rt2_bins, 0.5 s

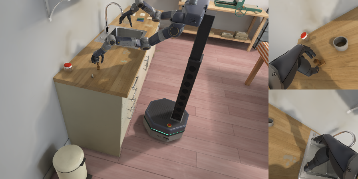R 592 12 1183, 0 0 -100, 100 0 0, 96, tips 15 -12 123, 21 106 124, 4 106 125, -13 107 122, -28 104 102. L 636 440 979, 0 0 -100, -87 -50 0, 40, tips 15 -19 124, 24 -75 125, 6 -75 125, -10 -40 66, -22 -39 60. Camera -134 1570 1805, 27 -72 -64, -91 -40 7

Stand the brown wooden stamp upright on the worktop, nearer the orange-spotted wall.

0 128 128 128 128 128 128 0 128 128 128 128 128 128 128 128 128 128 128 128 128 128 128 129 128 104 128 128 128 168 128 124 128 128 131 128 128 131 128 128 128 127 128 128 127
